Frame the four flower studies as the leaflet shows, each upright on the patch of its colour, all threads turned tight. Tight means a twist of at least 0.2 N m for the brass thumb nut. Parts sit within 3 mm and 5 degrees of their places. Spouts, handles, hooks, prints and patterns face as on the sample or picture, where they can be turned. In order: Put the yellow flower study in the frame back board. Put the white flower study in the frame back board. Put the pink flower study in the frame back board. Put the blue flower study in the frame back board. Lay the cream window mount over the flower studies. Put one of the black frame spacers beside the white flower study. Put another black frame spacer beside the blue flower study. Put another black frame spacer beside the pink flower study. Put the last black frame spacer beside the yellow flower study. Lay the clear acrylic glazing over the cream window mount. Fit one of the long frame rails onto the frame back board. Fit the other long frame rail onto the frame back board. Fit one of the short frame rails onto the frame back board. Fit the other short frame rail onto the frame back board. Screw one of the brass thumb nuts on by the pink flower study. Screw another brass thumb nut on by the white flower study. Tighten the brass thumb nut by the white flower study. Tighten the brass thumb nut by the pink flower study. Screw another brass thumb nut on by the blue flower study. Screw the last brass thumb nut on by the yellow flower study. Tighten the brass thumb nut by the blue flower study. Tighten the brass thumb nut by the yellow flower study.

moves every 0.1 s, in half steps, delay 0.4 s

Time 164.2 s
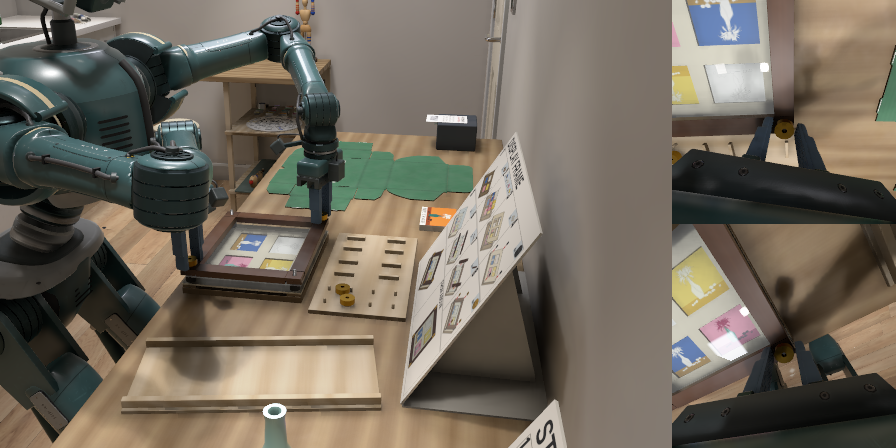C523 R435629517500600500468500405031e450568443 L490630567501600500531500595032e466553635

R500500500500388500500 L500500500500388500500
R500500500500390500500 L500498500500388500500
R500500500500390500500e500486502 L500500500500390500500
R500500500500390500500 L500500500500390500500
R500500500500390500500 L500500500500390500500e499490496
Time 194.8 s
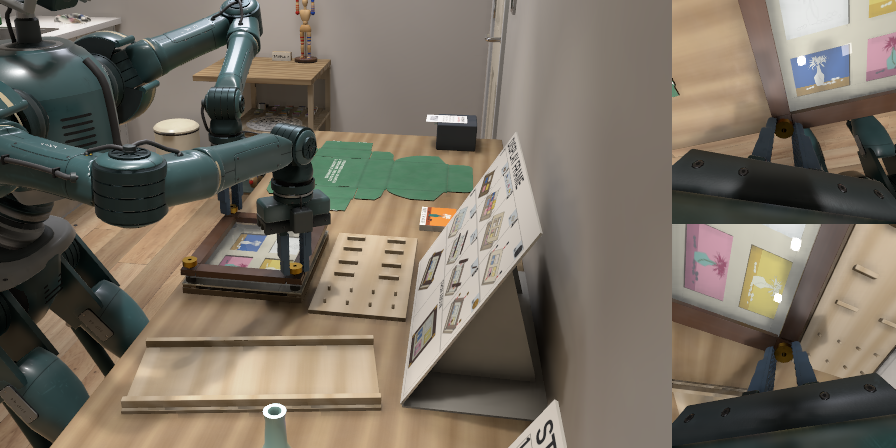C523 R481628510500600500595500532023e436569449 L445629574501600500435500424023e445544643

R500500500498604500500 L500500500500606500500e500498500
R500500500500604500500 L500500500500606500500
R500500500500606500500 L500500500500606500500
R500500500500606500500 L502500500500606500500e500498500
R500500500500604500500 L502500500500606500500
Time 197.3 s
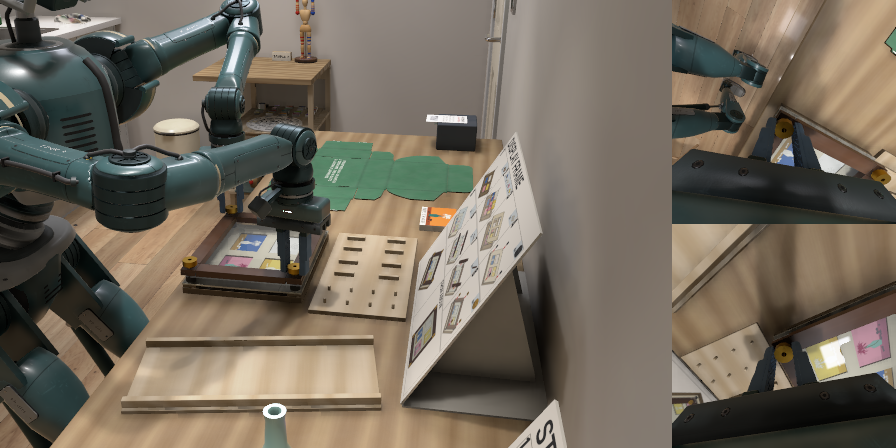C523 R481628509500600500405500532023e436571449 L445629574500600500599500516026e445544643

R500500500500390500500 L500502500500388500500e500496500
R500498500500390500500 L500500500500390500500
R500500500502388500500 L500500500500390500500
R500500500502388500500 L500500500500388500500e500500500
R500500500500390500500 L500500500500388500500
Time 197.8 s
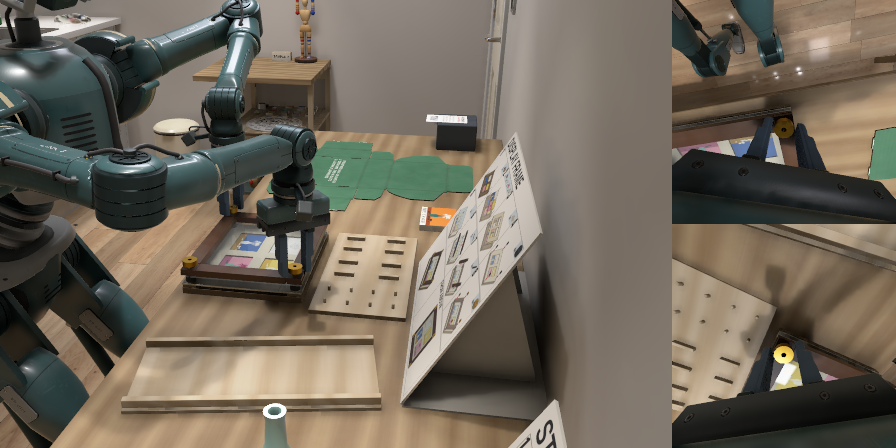C523 R481629509500600500418500443031e436570449 L445629574501600500544500590031e445545644

R500500500500390500500 L500500500500390500500e500496500
R502500500500390500500 L500500500500390500500
R502500500500390500500 L500500500500390500500
R500500500500388500500 L500500500500388500500e500498500
R500500500500388500500 L500500500500388500500
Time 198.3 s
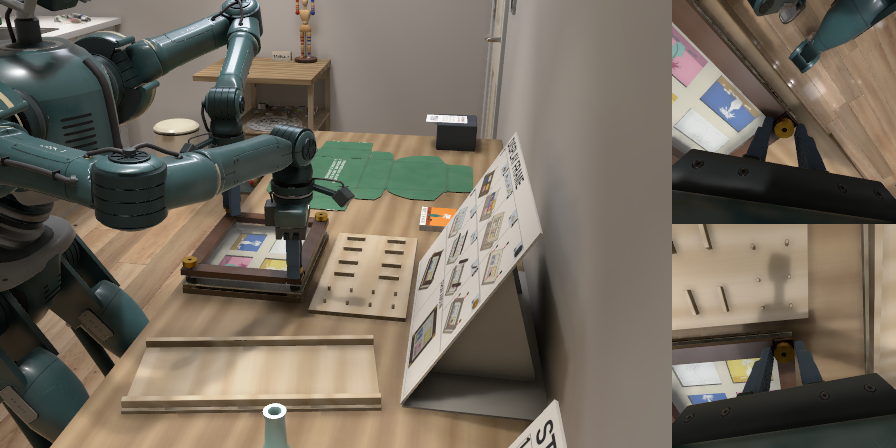C523 R481629509500600500508500400031e436570449 L445629574501600500444500583031e445545643

R500500500500388500500 L500500500500388500500e500496500
R500500500500390500500 L500500500500390500500
R500498500502390500500 L500500500500390500500
R500500500502390502500 L500500500500390500500e498498500
R500500500500388502500 L500500500500388500500
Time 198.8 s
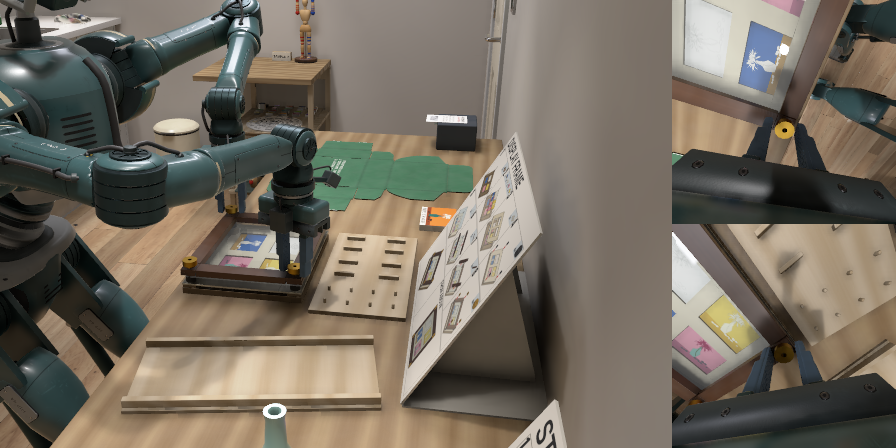C523 R481629509500600500590500457031e436570449 L445629574500600500400500494031e445545643

R500500500500390500500 L500500500500390500500
R500500500500390500500e500490500 L500500500500390500500e501500496
R500500500500390500500 L500500500500390500500
R500500500500388500500 L500500500500388500500e500496498
R500502500500390500500 L500500500500388500500
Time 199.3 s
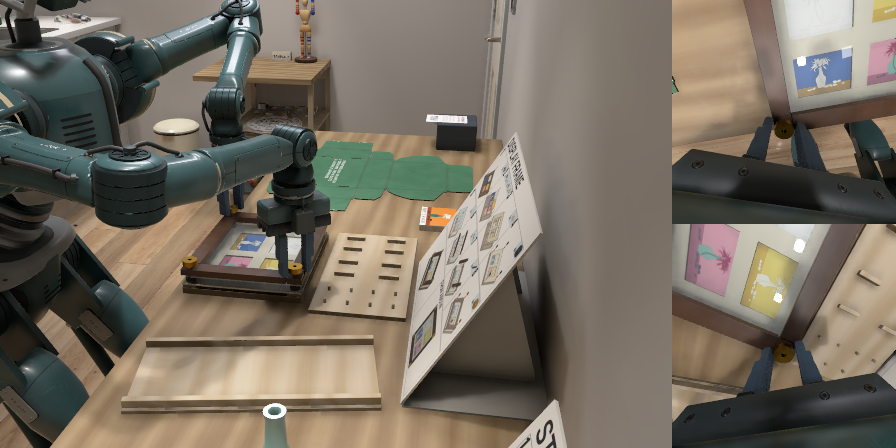C523 R481629509500600500576500565031e436570449 L445629574500600500465500406031e444545644

R500500500500390500500 L500500500500388500500
R500500500500388500500 L500500500500390500500e500498500
R500500500500396500500 L500500500500396500500
R500500500500436500500 L500500500500434500500
R500500500500478500500
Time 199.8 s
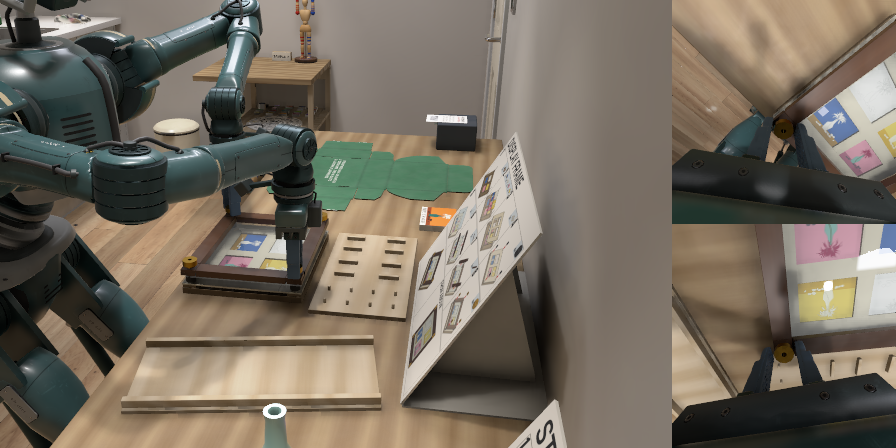C523 R481629509500600500483500599031e436568449 L445629574501600500563499423031e444545644

hold
L500500500500500502500
hold
hold
R500500500500546500489 L500500500500546500489e500494498
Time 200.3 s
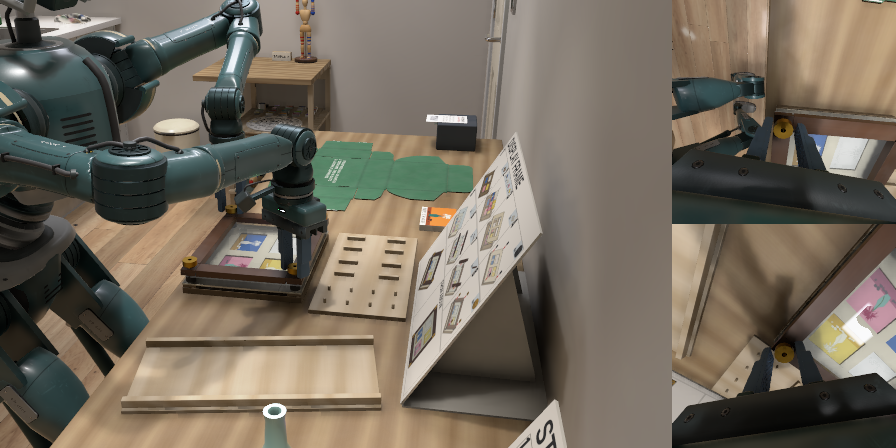C523 R481629509500600500430500571031e436568449 L445629574501600500596499472031e444545644

R500500500500592500500 L500500500500594498500
R500500500500610500500 L500500500500610498500
R500500500500610500500 L500500500500610500500e501500496
R500500500500610500500 L500500500500612500500
R500500500500612500494 L500500500500612500496
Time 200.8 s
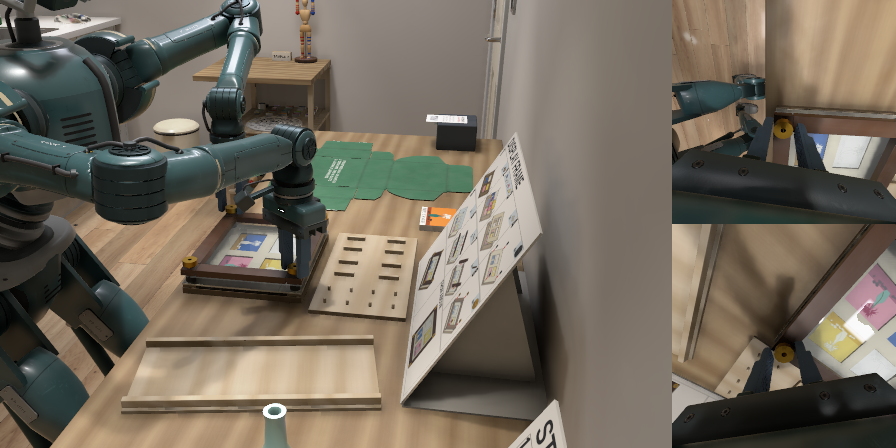C523 R481629509500600500440500580030e436568449 L445629574500600500591500460026e444544643

R500500500500612500500 L500500500500612500500e500498498
R500500500500610500500 L500500500500610500500
R500500500500610500500e500498500 L500500500500610500500
R500500500500610500500 L500500500500610500500
R500500500500612500500 L500500500500612500500
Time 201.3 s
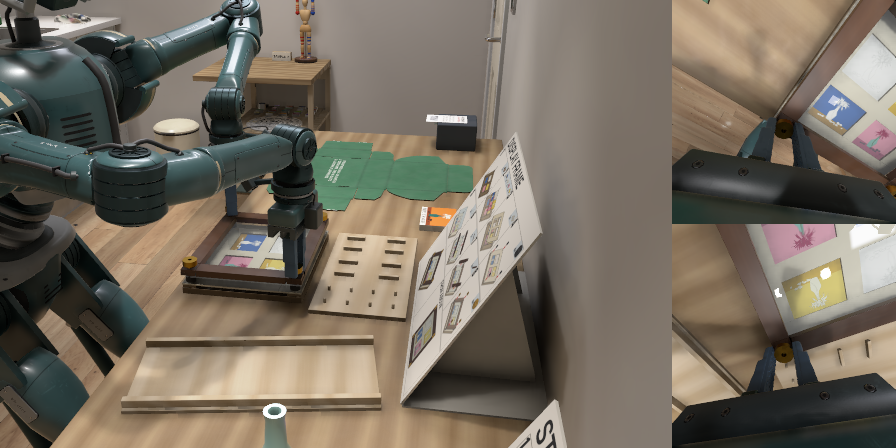C523 R481629509500600500539500592024e436569449 L445629574500600500511500401023e445545644

R500500500498612500500 L500500500500612500500e498500500
R500500500498612500500e500498500 L500500500500612500500
R500500500500610500500 L500500500500610500500
R500500500500610500500 L500500500500610500500e500502502
R500500500500610500500 L500500500500612500500
